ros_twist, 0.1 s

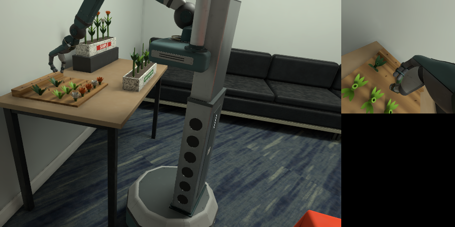R 666 183 898, 0 0 -100, 96 27 0, 21, tips 15 29 124, 24 65 126, 7 65 126. Base. Camera -341 1052 1281, 34 -84 -43, -90 -42 11

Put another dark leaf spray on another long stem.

twist: {linear: {x: 0.089, y: 0.186, z: -0.104}, angular: {x: -0.01, y: 0.08, z: 0.25}}
gripper: {position: 0.021}
thumb: {thumb_x: 0.000, thumb_y: 0.000, thumb_z: 0.000}
index: {index_x: 0.000, index_y: 0.000, index_z: 0.000}
middle: {middle_x: 0.000, middle_y: 0.000, middle_z: 0.000}
cmd_vel: {linear: {x: 0.000, y: 0.000}, angular: {z: 0.00}}
